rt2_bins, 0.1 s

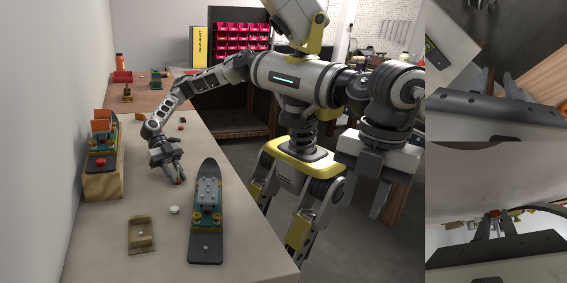R 400 -127 16, -2 86 -51, -100 -2 0, 25. L 334 388 216, -1 0 -100, -21 98 0, 34. Base. Camera 786 555 514, -55 -72 -42, -81 59 3

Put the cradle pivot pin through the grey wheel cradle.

0 128 128 128 128 128 128 254 128 128 128 128 128 128 176 128 128 128
